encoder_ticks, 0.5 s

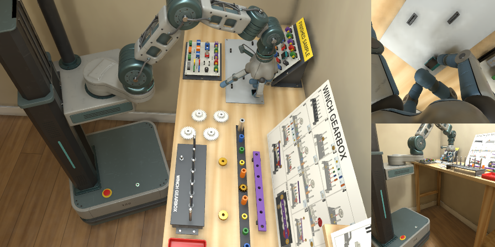R joints 45 -33 30 89 0 62 8, 599 -207 833, 0 0 -100, 94 -34 0, 84, tips 0 -126 136, 24 0 157, 0 -23 110, -24 0 158. Torso joints 478. Base. Camera 114 -912 1725, 17 57 -81, 96 -29 -1
2561,1671,2388,3055,2048,2750,2138,84,0,-126,136,24,0,157,0,-23,110,-24,0,158,478,0,0,2048

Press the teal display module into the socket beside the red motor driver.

2562,1671,2391,3061,2048,2740,2137,84,0,-126,136,13,0,154,0,-23,110,-13,0,155,478,0,0,2048
